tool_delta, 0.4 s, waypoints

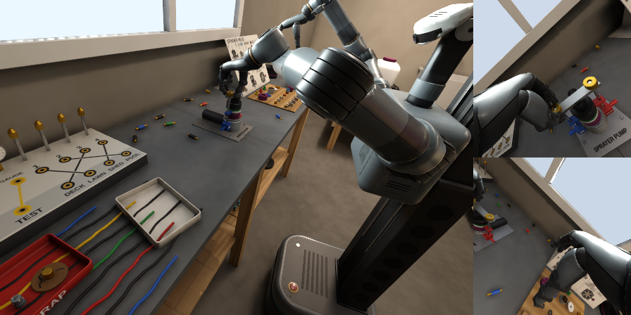R 225 148 1073, 0 100 0, -95 0 31, 96, tips 17 -13 122, 29 106 123, 6 107 125, -18 107 121. L 12 272 795, -11 99 7, 85 13 -51, 19, tips 24 -25 124, 25 -64 126, 6 -58 124, -14 -43 57. Base. Camera 442, 8 57 82, 99 -13 0

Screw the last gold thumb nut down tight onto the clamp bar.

R500499500t500500500 L501501501500499496519t494507500i501491499m500484500r500502506 B500500500
